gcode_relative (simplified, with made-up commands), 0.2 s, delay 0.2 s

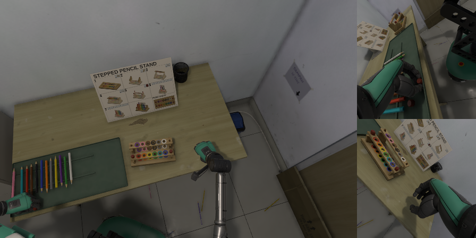R 607 -219 900, 10 -7 -99, 62 78 1, 24, tips 15 27 124, 21 66 125, 4 66 126, -13 67 122, -28 69 110. L 118 436 769, 1 0 -100, -76 64 -1, 11, tips 15 -32 125, 24 -62 126, 7 -55 125, -10 -40 66, -21 -39 59. Base. Camera 271 -228 1937, 41 16 -90, 37 -93 1

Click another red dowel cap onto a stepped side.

T1 G91 G1 X0.0 Y0.0 Z0.0 A0.0 B0.0 C0.0 S24.0
T2 G91 G1 X0.0 Y0.0 Z0.0 A0.0 B0.0 C0.0 S0.0
T2 M100 (ring) 0.0 0.0 -1.5
T2 M100 (little) -0.1 0.0 -1.1
